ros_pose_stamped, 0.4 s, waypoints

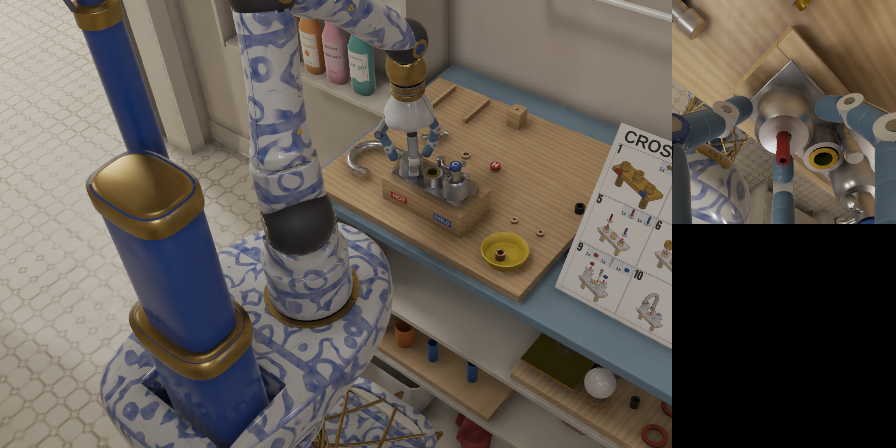R 391 39 856, 0 0 -100, 23 -97 0, 54, tips 0 -35 147, 30 17 146, -31 17 147. Base. Camera -485 -652 1799, 49 52 -70, 65 -76 -10
pose: {position: {x: 0.3910, y: 0.0393, z: 0.8555}, orientation: {x: 0.993, y: 0.117, z: -0.001, w: 0.001}}
gripper: {position: 0.0541}
thumb: {thumb_x: 0.0000, thumb_y: -0.0350, thumb_z: 0.1465}
index: {index_x: 0.0303, index_y: 0.0174, index_z: 0.1465}
middle: {middle_x: -0.0309, middle_y: 0.0171, middle_z: 0.1470}
base: {forward: 0.0000, left: 0.0000, turn_left: 0.000}

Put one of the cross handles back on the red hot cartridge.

pose: {position: {x: 0.4031, y: 0.0444, z: 0.9109}, orientation: {x: 0.998, y: 0.067, z: 0.008, w: 0.003}}
gripper: {position: 0.0547}
thumb: {thumb_x: 0.0000, thumb_y: -0.0354, thumb_z: 0.1465}
index: {index_x: 0.0307, index_y: 0.0178, index_z: 0.1465}
middle: {middle_x: -0.0316, middle_y: 0.0171, middle_z: 0.1469}
base: {forward: 0.0001, left: 0.0000, turn_left: 0.000}
